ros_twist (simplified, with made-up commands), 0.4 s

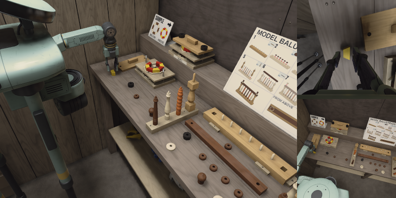R 561 359 50, 1 9 -100, 99 -14 0, 35. Base. Camera 113 -821 763, 41 68 -61, 86 -51 0

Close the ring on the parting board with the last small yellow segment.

twist: {linear: {x: 0.000, y: 0.000, z: -0.042}, angular: {x: 0.00, y: 0.00, z: -0.01}}
gripper: {position: 0.000}
cmd_vel: {linear: {x: 0.000, y: 0.000}, angular: {z: 0.000}}
